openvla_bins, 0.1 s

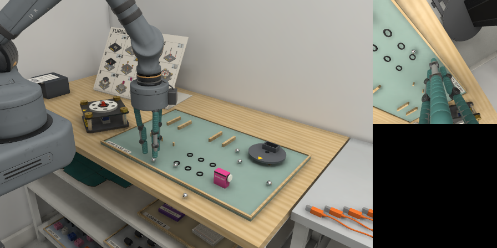R -95 73 928, 0 90 43, -57 35 -74, 26. Camera 1319, 1 -90 -43

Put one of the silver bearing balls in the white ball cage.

127 129 128 128 128 129 52
